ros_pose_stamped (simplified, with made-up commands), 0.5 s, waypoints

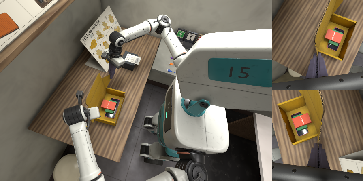R 482 -215 156, 13 24 -96, 82 -56 -3, 2. L 519 66 173, 10 -26 -96, -90 -44 3, 2. Base. Camera 309 239 874, 0 -47 -88, -98 -16 9
right_pose: {position: {x: 0.4817, y: -0.2148, z: 0.1558}, orientation: {x: -0.877, y: -0.460, z: -0.115, w: 0.077}}
right_gripper: {position: 0.0021}
left_pose: {position: {x: 0.5187, y: 0.0657, z: 0.1733}, orientation: {x: 0.840, y: -0.524, z: 0.111, w: 0.086}}
left_gripper: {position: 0.0020}
base: {forward: 0.0000, left: 0.0000, turn_left: 0.000}

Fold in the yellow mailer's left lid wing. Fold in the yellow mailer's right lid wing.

right_pose: {position: {x: 0.4597, y: -0.1857, z: 0.1571}, orientation: {x: -0.973, y: -0.190, z: -0.126, w: 0.032}}
right_gripper: {position: 0.0002}
left_pose: {position: {x: 0.5035, y: 0.0515, z: 0.1744}, orientation: {x: 0.956, y: -0.262, z: 0.124, w: 0.044}}
left_gripper: {position: 0.0003}
base: {forward: -0.0002, left: 0.0000, turn_left: 0.000}
